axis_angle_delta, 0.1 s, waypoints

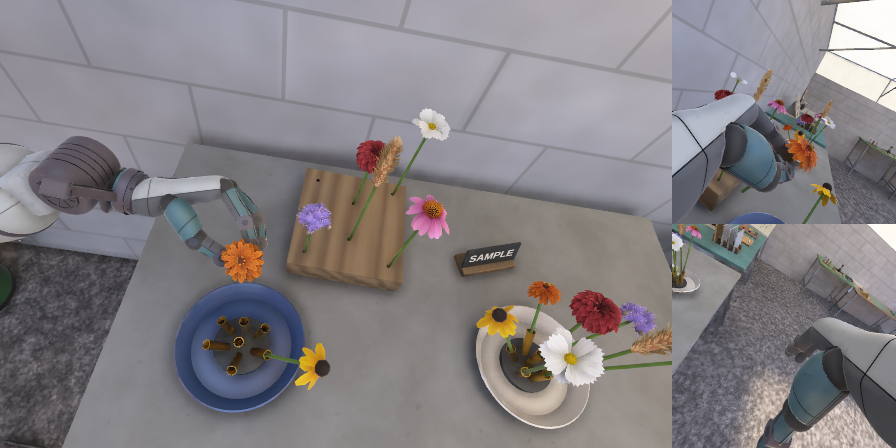R 690 68 1270, 0 0 -100, 100 0 0, 119, tips 21 -14 152, 30 130 154, 6 130 155. L 612 579 1077, 81 -43 -40, -55 -79 -27, 1, tips 21 -46 153, 30 -67 154, 6 -69 154. Base. Camera 744 377 1567, -5 53 -85, 94 31 14

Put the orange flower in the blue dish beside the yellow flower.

right position: 0.0 0.0 0.0
left position: 1.0 -7.7 -2.5; rotation: 0.71 0.31 -0.63 6.7; gripper: 0.0; thumb: 0.1 -0.7 -0.2; index: -0.1 0.4 -0.1; middle: 0.0 0.2 -0.1
base: 0.0 0.0 0.0
